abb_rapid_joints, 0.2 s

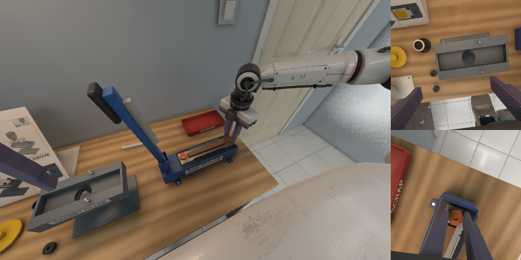R joints 114 63 -123 115 -85 75 125, 405 -307 93, 0 0 -100, -97 -22 0, 27. L joints 117 61 -88 122 115 -104 65, 340 250 272, 0 0 -100, 0 -100 0, 128. Torso joints 329. Base. Head -24 47. Camera 143 -32 517, 62 -28 -73, -41 -91 0
T_ROB_R: MoveAbsJ [114.1,63.1,-123.2,115.1,-85.0,75.2,125.2], vmax, fine, tool0;
T_ROB_R: g_MoveTo 26.5;
T_ROB_L: MoveAbsJ [116.7,61.1,-87.9,122.2,115.1,-104.1,64.6], vmax, fine, tool0;
T_ROB_L: g_MoveTo 128.0;
Set_torso [328.7];
Set_base [0.0,0.0,0.0];
Set_head [-23.9,47.1];

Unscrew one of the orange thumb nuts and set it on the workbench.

T_ROB_R: MoveAbsJ [113.8,63.3,-122.7,115.1,-85.1,75.4,118.5], vmax, fine, tool0;
T_ROB_R: g_MoveTo 0.3;
Set_base [-0.2,0.0,0.0];
Set_head [-24.1,47.0];
